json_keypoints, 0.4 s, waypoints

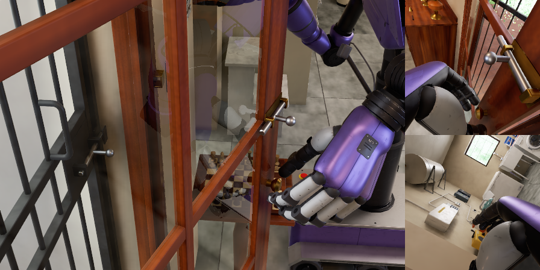R 719 -89 1161, 42 89 16, 91 -42 -4, 168, tips 26 -18 216, 37 182 218, 7 183 219, -22 184 213, -49 181 180. L 456 881 1026, 60 -33 -73, -20 -95 26, 52, tips 26 -43 218, 37 -121 219, 7 -120 219, -22 -122 213, -48 -125 191. Camera 531 1722 1701, 10 -83 -55, -99 -11 -1
{"right": {"points": [668.8, -196.4, 1142.3, 633.8, -49.7, 1164.9, 804.4, -128.5, 1158.1], "thumb": [26.2, -18.5, 216.2], "index": [36.9, 182.3, 218.3], "middle": [6.9, 183.1, 219.3], "ring": [-21.9, 183.8, 212.8], "little": [-49.1, 180.7, 180.0]}, "left": {"points": [383.3, 919.9, 1113.0, 448.6, 846.8, 1034.9, 462.7, 914.9, 1016.2], "thumb": [25.9, -42.5, 217.6], "index": [36.6, -120.9, 219.4], "middle": [7.1, -120.5, 219.1], "ring": [-21.5, -122.3, 212.7], "little": [-47.9, -125.2, 191.5]}}

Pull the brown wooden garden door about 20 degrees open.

{"right": {"points": [668.7, -196.2, 1142.4, 633.7, -49.6, 1164.9, 804.3, -128.4, 1158.3]}, "left": {"points": [327.2, 938.9, 1111.7, 390.8, 852.5, 1037.7, 409.9, 949.0, 1011.5], "thumb": [25.8, -25.9, 217.6], "index": [36.6, -137.7, 219.4], "middle": [7.1, -137.6, 219.1], "ring": [-21.5, -138.2, 212.7], "little": [-47.9, -142.1, 191.5]}}
